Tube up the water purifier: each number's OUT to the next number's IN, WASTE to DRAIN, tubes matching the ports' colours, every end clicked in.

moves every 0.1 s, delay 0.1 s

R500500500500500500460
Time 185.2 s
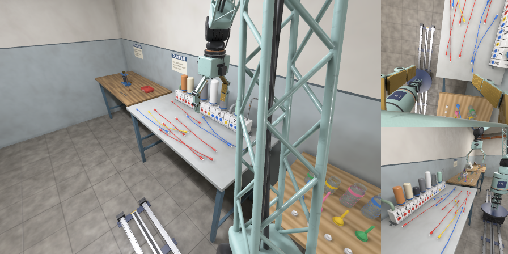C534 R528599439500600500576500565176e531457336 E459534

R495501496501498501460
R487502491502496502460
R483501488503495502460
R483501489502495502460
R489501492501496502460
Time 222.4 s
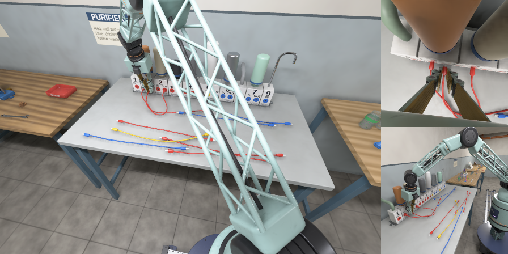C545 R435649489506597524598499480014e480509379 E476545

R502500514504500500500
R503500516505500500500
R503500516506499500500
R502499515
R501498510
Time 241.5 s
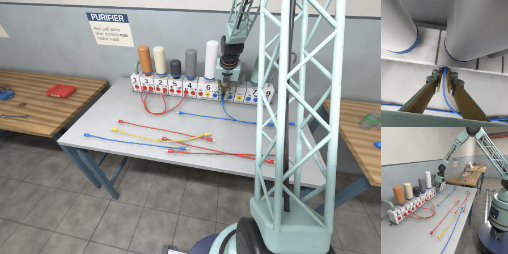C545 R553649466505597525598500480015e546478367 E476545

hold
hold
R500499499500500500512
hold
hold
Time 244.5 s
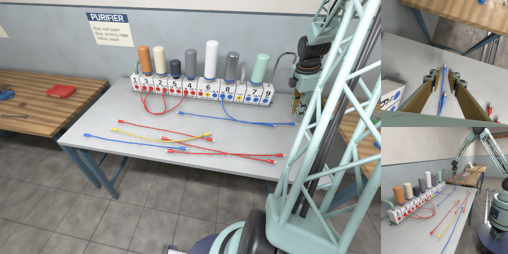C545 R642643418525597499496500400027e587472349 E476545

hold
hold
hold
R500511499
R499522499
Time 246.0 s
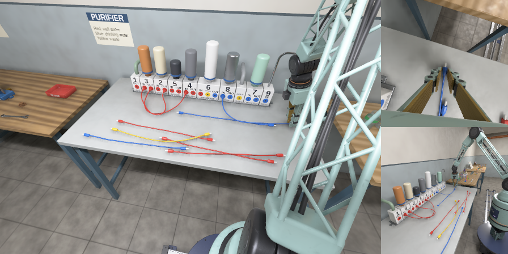C545 R642658418526597499496500400015e590480358 E476545

hold
hold
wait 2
R500490499
R499477500
R497463501500498501500
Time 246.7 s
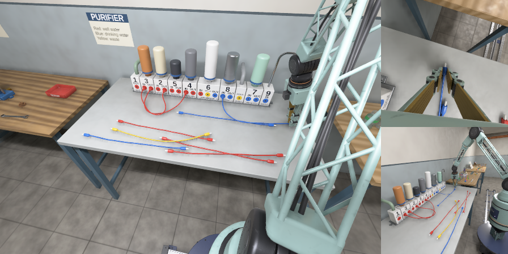C545 R642655417526596499496500400015e589477355 E476545

R495458503500495501500
R487460507499487500500
R478467512499480500500
R473480516500475500500
R472491516500473500500
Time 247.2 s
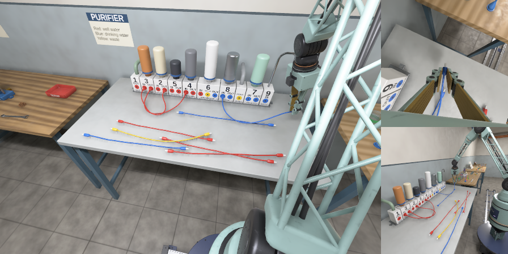C545 R635636421526596505519500402015e579467344 E476545

R472499516500473501500
R472499516500473501500
R472499516501473501500
R472501516501473502500
R472501516501473502500
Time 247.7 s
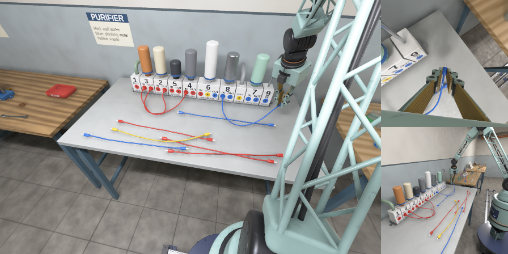C545 R619634430522596516565498424015e573465343 E476545

R472501517500473502500
R473502517500473501500
R474505518501474501500
R477511519501476502500
R480518520501479502500
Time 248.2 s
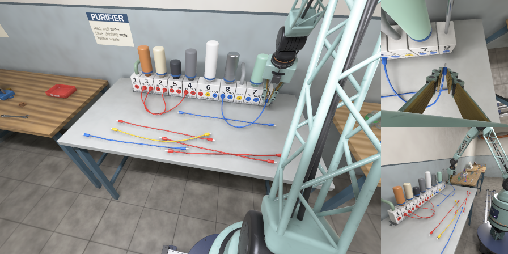C545 R605635440511596524593498464015e571466346 E476545

R489526520501486502500
R497529518
R503524516
R503516513
R502507508
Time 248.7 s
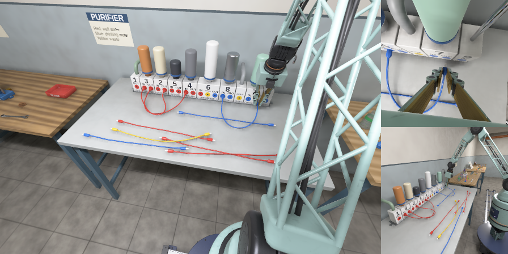C545 R602648449505597525598500480015e574475357 E476545

R501503503
hold
R500500500500500500500
hold
hold
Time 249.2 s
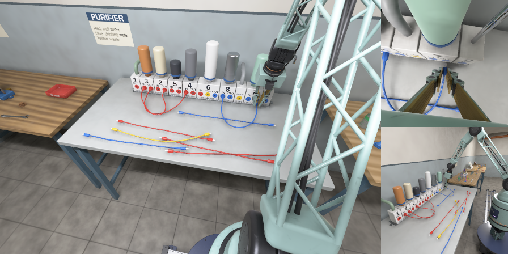C545 R602649450505596526598500480015e575475358 E476545

R501500503
R502500507
R502500509
R501500509
R501500509501500499500
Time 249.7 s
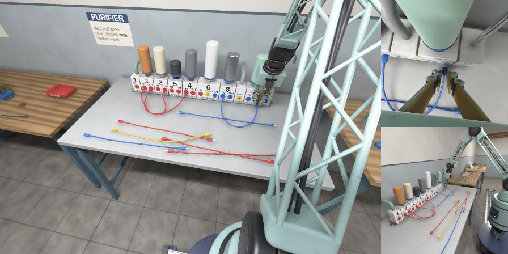C545 R602649453505597525598500480015e575477360 E476545

R502500511502500499500
R503501512503500499500
R503500513504500499500
R504500515505500499500
R504500517505500499500
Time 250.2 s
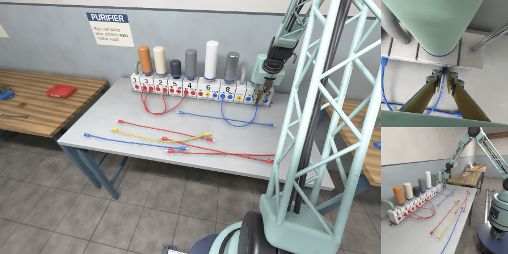C545 R603649456506596526598500480015e575478362 E476545

hold
hold
R503500510504500499500
R502500506503500500500
R501500503502500500500
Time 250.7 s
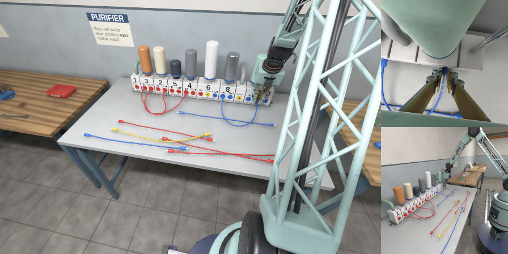C545 R603649456505596526598500480015e575478361 E476545

R500500500501500499500
R500500499500500499500
hold
hold
hold
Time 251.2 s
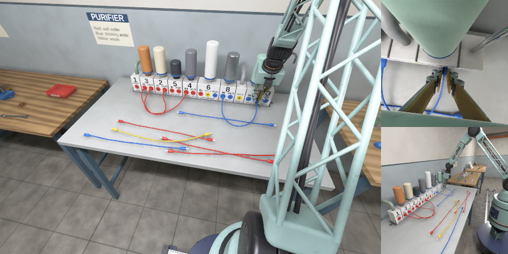C545 R603649456505596527598501481015e576478361 E476545

R500500499499501498512
hold
hold
hold
R500499500
